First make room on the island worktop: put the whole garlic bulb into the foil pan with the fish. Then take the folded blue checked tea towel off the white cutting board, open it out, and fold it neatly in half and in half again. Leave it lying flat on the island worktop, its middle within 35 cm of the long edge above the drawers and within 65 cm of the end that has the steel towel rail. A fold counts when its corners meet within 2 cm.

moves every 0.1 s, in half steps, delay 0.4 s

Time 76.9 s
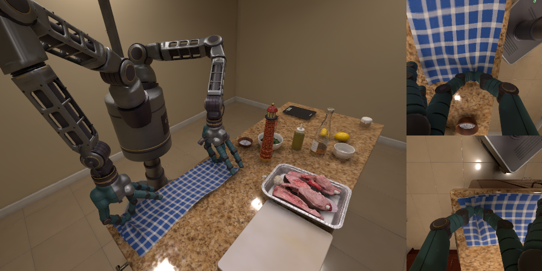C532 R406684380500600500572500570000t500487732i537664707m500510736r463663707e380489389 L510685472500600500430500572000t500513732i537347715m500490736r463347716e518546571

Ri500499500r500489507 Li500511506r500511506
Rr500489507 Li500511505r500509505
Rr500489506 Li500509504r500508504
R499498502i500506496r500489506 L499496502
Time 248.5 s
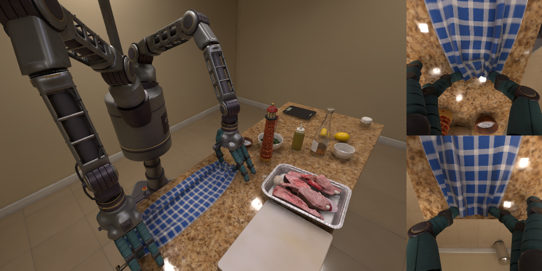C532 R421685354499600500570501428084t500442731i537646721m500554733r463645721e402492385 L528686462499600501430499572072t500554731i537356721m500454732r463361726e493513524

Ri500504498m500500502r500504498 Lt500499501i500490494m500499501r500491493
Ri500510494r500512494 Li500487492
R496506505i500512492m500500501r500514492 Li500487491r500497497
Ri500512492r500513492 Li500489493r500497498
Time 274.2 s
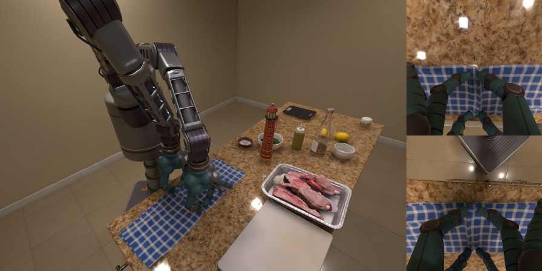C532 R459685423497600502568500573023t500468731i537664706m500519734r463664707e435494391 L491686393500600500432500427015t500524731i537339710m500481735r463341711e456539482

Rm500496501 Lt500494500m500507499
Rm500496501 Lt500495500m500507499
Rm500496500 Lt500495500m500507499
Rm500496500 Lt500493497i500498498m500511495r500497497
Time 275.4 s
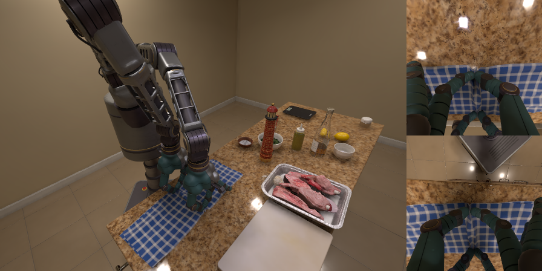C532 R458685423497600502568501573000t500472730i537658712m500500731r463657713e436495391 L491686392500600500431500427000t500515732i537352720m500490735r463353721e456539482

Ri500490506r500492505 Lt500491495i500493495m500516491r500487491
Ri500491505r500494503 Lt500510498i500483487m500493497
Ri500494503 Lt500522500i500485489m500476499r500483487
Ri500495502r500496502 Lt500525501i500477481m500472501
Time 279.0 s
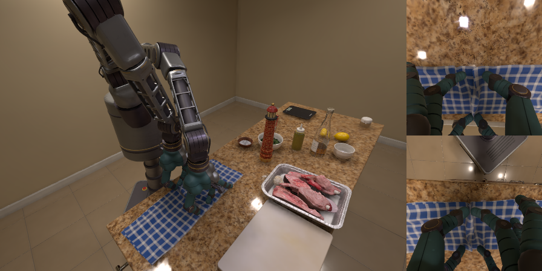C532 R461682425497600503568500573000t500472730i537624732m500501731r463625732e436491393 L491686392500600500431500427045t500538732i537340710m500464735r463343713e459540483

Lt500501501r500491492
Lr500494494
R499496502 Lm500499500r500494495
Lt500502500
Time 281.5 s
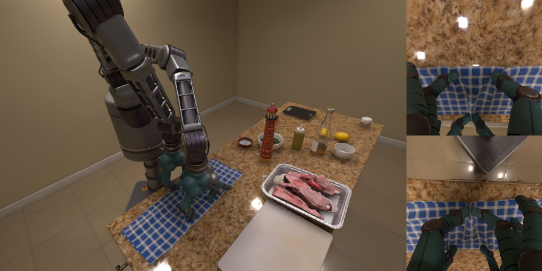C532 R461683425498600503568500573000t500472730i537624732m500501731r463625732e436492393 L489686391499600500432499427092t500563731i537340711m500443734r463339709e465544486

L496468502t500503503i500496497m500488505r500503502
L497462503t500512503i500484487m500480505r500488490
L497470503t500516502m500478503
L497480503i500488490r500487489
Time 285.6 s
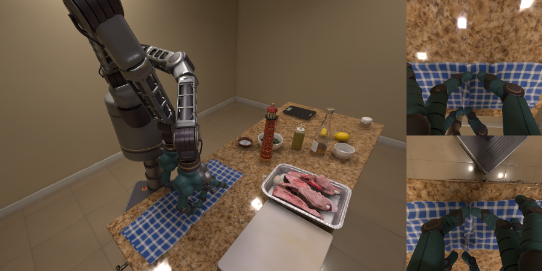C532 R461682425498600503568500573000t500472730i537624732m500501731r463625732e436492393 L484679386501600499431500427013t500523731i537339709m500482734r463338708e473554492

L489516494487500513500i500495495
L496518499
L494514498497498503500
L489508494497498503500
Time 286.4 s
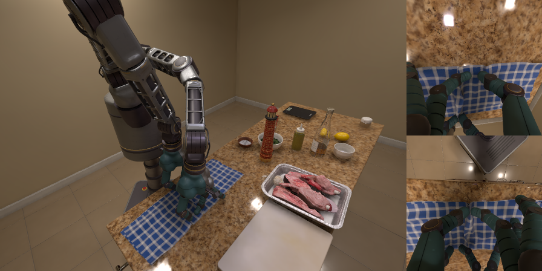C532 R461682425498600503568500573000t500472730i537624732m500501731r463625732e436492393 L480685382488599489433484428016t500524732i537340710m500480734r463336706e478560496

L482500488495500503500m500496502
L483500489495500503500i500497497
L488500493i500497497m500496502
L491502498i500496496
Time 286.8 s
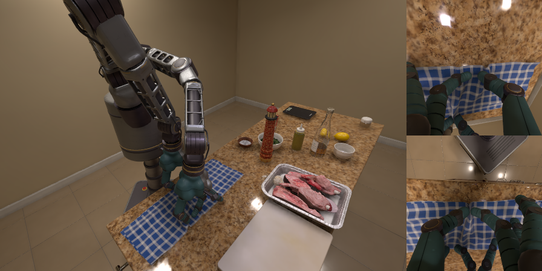C532 R461683425498600503568500573000t500472730i537624732m500501731r463625732e437492393 L478685379486598487433481428015t500524732i537339710m500481733r463336706e477561495

hold
hold
L495494503i500495495
L495484503m500496502
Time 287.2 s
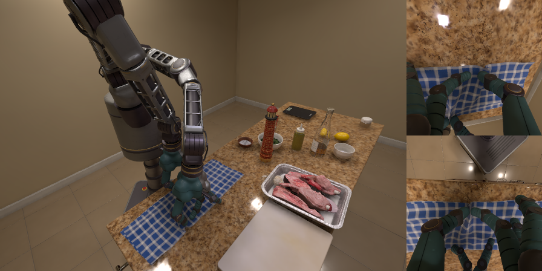C532 R461682425498600503568500573000t500472730i537624732m500501731r463625732e437492393 L476685376485598485433479428017t500524732i537338709m500479734r463335706e475562494

L502474510501500498500i500493492m500497501
L515468517505500494500i500495495m500501499
L523476526509500489500m500502499
L529492531513502487500m500502499e478502482
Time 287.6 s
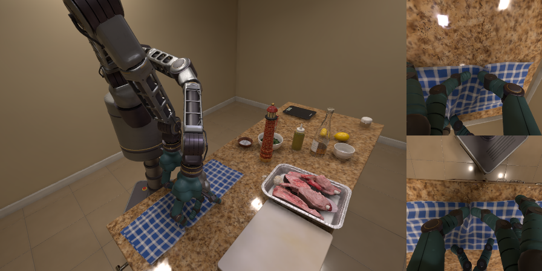C532 R461683425498600503568500573000t500472730i537624732m500501731r463625732e436492393 L475684376485598485433479429018t500524732i537338709m500478735r463335706e476561494

L531500532514502486500i500495496e475514477
L532502533514500486500e475512477
L524500527512500489500i500498498m500501500
L515500520509502492500
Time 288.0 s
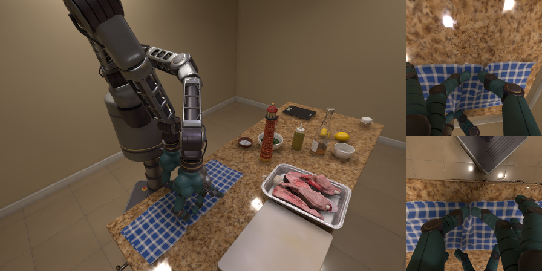C532 R461682425498600503568500573000t500472730i537624732m500501731r463625732e436492393 L479680380490599489432485428019t500524732i537338709m500477735r463335706e477556495

L507496511505502494500
hold
hold
hold
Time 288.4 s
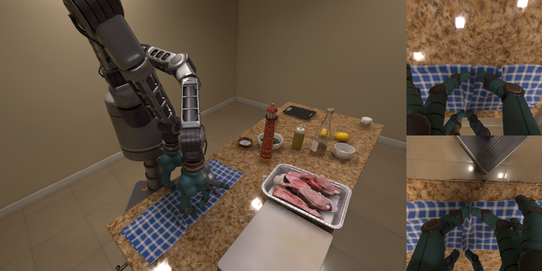C532 R461683425498600503568500573000t500472730i537624732m500501731r463625732e437492393 L486682386498600498431497428018t500524732i537335706m500478735r463335706e474556493

hold
hold
L501502511
L506508518500502500500
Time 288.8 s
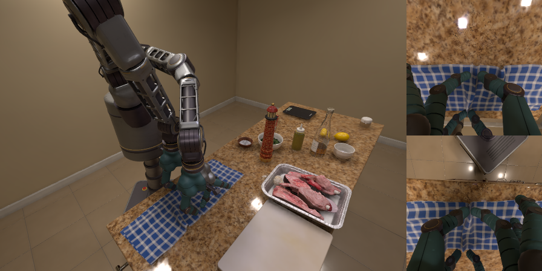C532 R461682425498600503568500573000t500472730i537624732m500501731r463625732e437492393 L486681387500600500431500428017t500524732i537335706m500479735r463335706e473556492

L506512515
L504514508500502500500
L499516504
L497514503
hold
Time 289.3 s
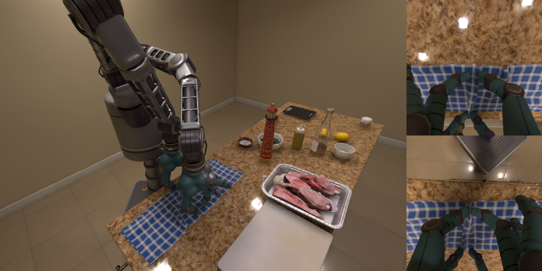C532 R461683425498600503568500573000t500472730i537624732m500501731r463625732e437492393 L488683389500600500430500429017t500524732i537335706m500479735r463335706e474556493

hold
hold
Lt500499501m500502500
Lt500496500m500505500
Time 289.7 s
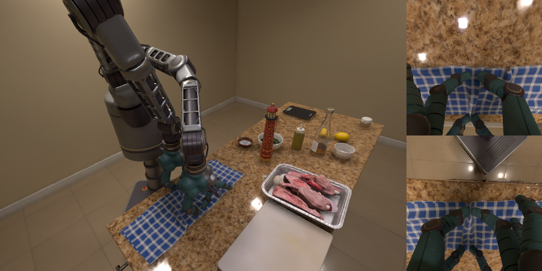C532 R461682425498600503568500573000t500472730i537624732m500501731r463625732e437492393 L488686389500600500430500429016t500524731i537335706m500479735r463335706e474558493

hold
Lt500496500m500505500
Lt500496500m500504500
Lt500497501m500504501
Lt500497501m500504501
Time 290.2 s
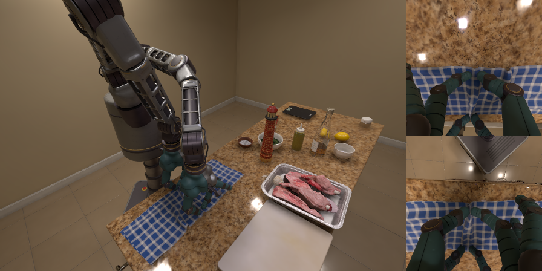C532 R461683425498600503568500573000t500472730i537624732m500501731r463625732e437492393 L488686389500600500430500429012t500521731i537335706m500482734r463335706e474558493

Lt500497501m500504501
Lt500496500m500505500
Lt500495500m500501500
Lt500494498i500503503m500510496r500503503
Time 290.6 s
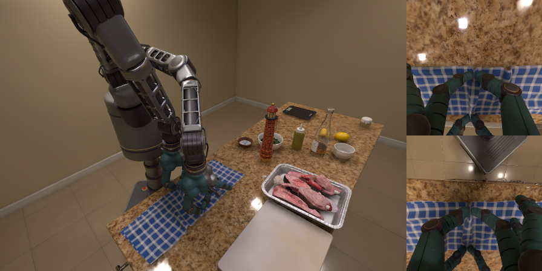C532 R461682425498600503568500573000t500472730i537624732m500501731r463625732e437492393 L488686389500600500430500429002t500517731i537335706m500487734r463335706e474558493

Lt500488494i500509507m500520491r500510508
Lt500482492i500510508m500529486r500510508
Li500510508r500510508
Li500510508r500510507
Li500510507r500510507
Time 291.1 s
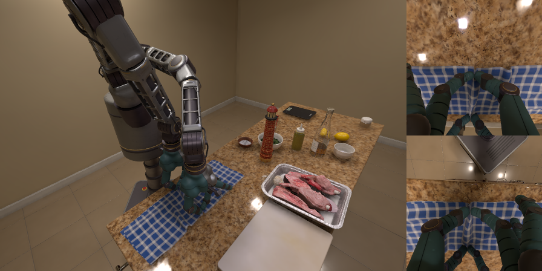C532 R461682425498600503568500573000t500472730i537624732m500501731r463625732e437492393 L488686389500600500430500429000t500515732i537337707m500488735r463337707e474558493

Li500511507r500511507
Li500511507r500511507
R497496503 L496498505i500511506r500511506
R497494503 L496488505i500511506r500511506
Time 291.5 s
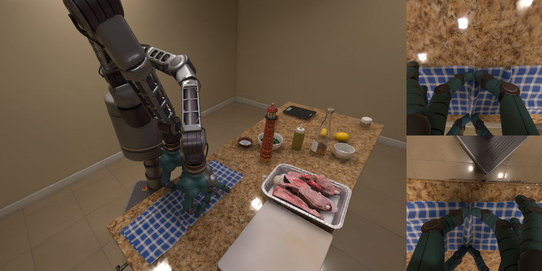C532 R461682425498600503568500573000t500472730i537624732m500501731r463625732e437492393 L488686389500600500430500429000t500515732i537348717m500488735r463348717e474558493

R497484503500502500500 L496472505i500509505r500511506
R497474503502502501500 L498454506502500501500i500509504r500509505
R497458500502502504500 L501438506i500507503r500507504
R496444499503504505500 L502432504502502504500i500505502r500504502
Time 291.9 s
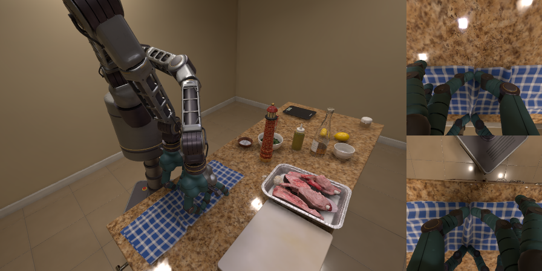C532 R461682425498600503568500573000t500472730i537624732m500501731r463625732e437492393 L488685389500600500430500429000t500515732i537364727m500488735r463364726e474558493

R498436499503506505500e481444539 L500432503503502505500e489492491
R497440500505506507500 L499436504506502505500
R494454501 L499450504
R496470502505502504500 L499464502503502503500
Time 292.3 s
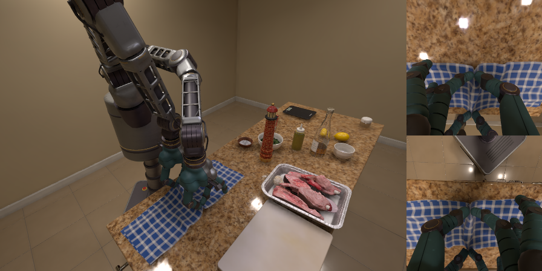C532 R460676425496600504569500572000t500472730i537624732m500501731r463625732e437485397 L489676389500600500429500429000t500515732i537374732m500488735r463374732e476552494

R499484504 L497482503
R499494502
hold
hold
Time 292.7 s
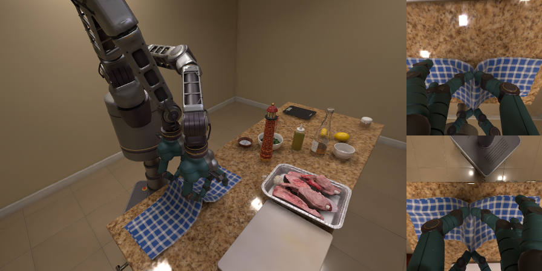C532 R460665424493600506572500570000t500472730i537624732m500501731r463625732e431474405 L489664390497600503429500430000t500515732i537375732m500488735r463375732e475547494

hold
R496486505 L499484504
R495472506 L499470504500498500500
R495450509502500501500 L498448509502498501500
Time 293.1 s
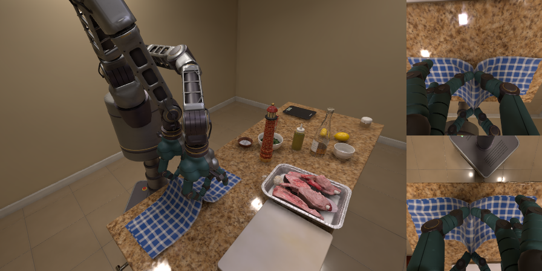C532 R460664424492599508572500569000t500472730i537624732m500501731r463625732e429473405 L489663390496600504428500430000t500515732i537375732m500488735r463375732e475547494

R495434509503498503500 L496430512505498504500
R495420509505498504500 L497414510505498504500e486484492
R494414511505498504500 L496410512506498505500
R493410512505496504500 L497410516506498505500
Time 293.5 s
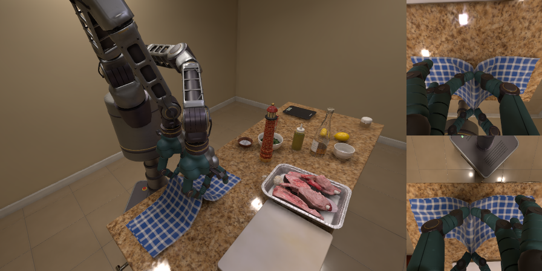C532 R460660425492599508572500569000t500472730i537624732m500501731r463625732e427471406 L489660390496600504429500430000t500515732i537375732m500488735r463375732e475545494

R493410512505496504500 L499410517505496504500
R493412512507494503500 L499408520505492504500
R493412512507492503500 L500408523505492504500
R492412514507492503500 L501410524505492504500e491476498
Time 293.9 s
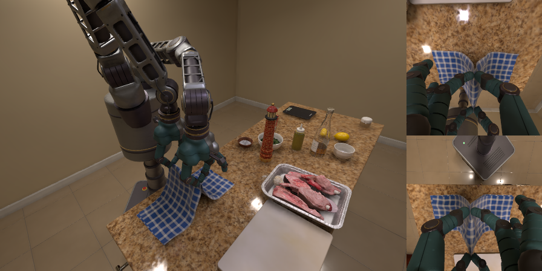C532 R459643426491599509571500571000t500472730i537624732m500501731r463625732e417459416 L489643392493600507430500429000t500515732i537375732m500488735r463375732e475538495

R490410515506490505500 L502410527506490502500e491480498
R489410514506488505500 L502412530506488502500
R489412514507488503500 L501412531506486502500
R482420516510482503500 L500420541507482503500
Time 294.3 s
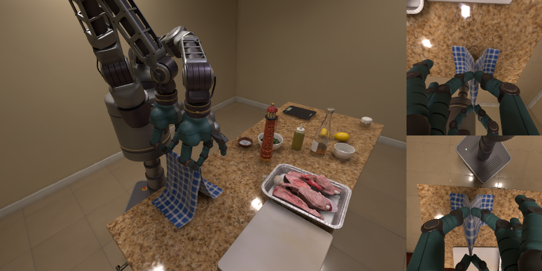C532 R458624428489599511567499575000t500472730i537624732m500501731r463625732e408447434 L490624396491599509433501425000t500515732i537375732m500488735r463375732e475528497

R475430518510476503500 L498430550509476502500
R472452519512472502500 L499452558510470500500
R469472519512468502500e498496512 L497474564510468500500e528480538
R468490518512468502500 L496492566512468502500t500483492e531488541
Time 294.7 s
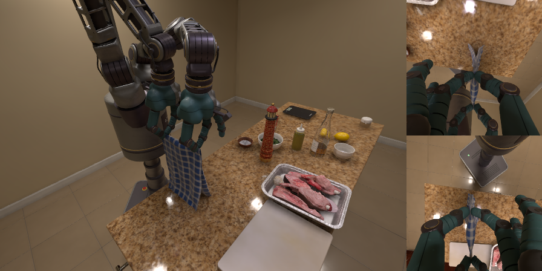C532 R456606431486598514559497580000t500472730i537624732m500501731r463625732e401439453 L490606402488599512441503419000t500515732i537375732m500488735r463375732e475519500

R469496516512468502500 L493498566512468502500
R470498515511468499500 L490498567510468500500e517466539
R469496513511468499500 L487498567511468499500e501452534
R470496515510470498500 L486496568513468500500e486444527
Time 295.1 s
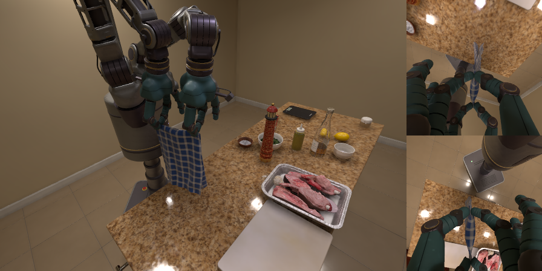C532 R450598435483597518540490591000t500472730i537624732m500501731r463625732e397436463 L490597414486598515461508408000t500515732i537375732m500488735r463375732e481510510

R473498514510470498500 L485498567513468500500e478442524
R477498512510470498500 L486498566511468499500e469438519
R480496512510470498500 L483498563513470497500e448428507
R483496512511470496500 L480498563513470497500e424420493
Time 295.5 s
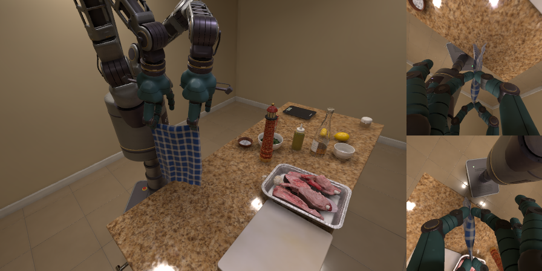C532 R444598438479595522517481597000t500472730i537624732m500501731r463625732e396436464 L488598428483597518484515402000t500515732i537375732m500488735r463375732e485501521

R483496512511468496500 L477496564513468497500e406422483
R483498512511470496500 L477496566514468496500e399432478
R484498513511470496500 L476496568514470496500e399444473
R489498514512470494500 L475496567515470494500e398454467
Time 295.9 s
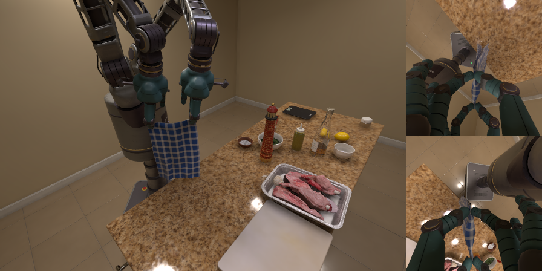C532 R440598440477594524494474596000t500472730i537624732m500501731r463625732e395436464 L485598441479596521508523403000t500515732i537376732m500488735r463375732e478485527

R490498515512470494500 L474498564515470494500e399466463
R492498514512470494500 L471496561515470494500e396476457
R492498514512470494500 L468498562515470494500e395488454
R493498515513472493500 L467498561518472494500e398498451
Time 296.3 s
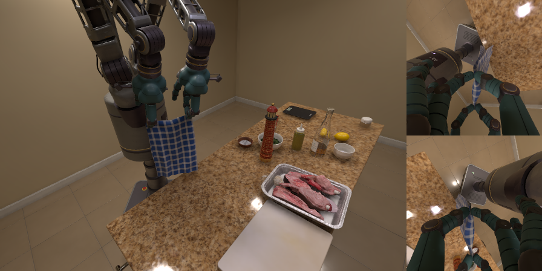C532 R437598442474593527470466589000t500472730i537624732m500501731r463625732e395436462 L480599455475594523532530410000t500515732i537376732m500488735r463375732e458468526

R496496515513474493500 L466498558518474494500e405506449
R496496512509480495500 L475498544514482496500e425512455
R498498509505488497500 L485500529511488496500e449516464
R499498507504494498500 L492500517e474516474
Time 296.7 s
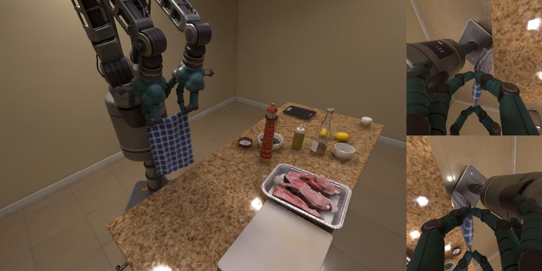C532 R435598445471591529449459576000t500472730i537624732m500501731r463625732e395437459 L474599468472593525553536423000t500515732i537376732m500488735r463375732e436460520

hold
R499496502500500500500
hold
hold
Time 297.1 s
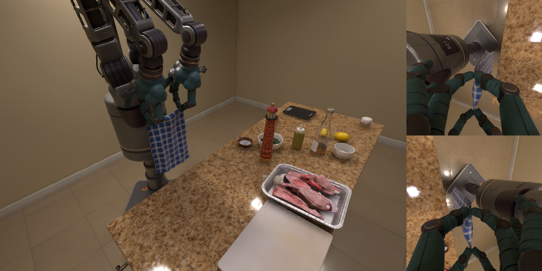C532 R435598447470590531438456565000t500472730i537624732m500501731r463625732e396437458 L469599476472592528564540434000t500514732i537375732m500488735r463375732e421460514

hold
hold
L497498500
hold
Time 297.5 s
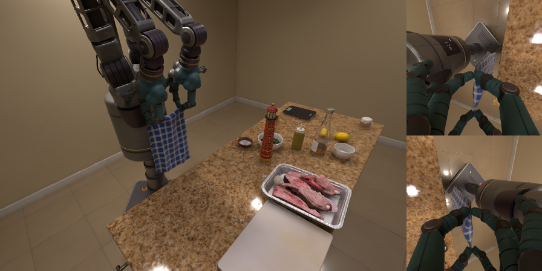C532 R435598447470590532438456565000t500472730i537624732m500501731r463625732e396437457 L469599476472591529564541434000t500514732i537375732m500488735r463375732e419461512

hold
hold
hold
hold
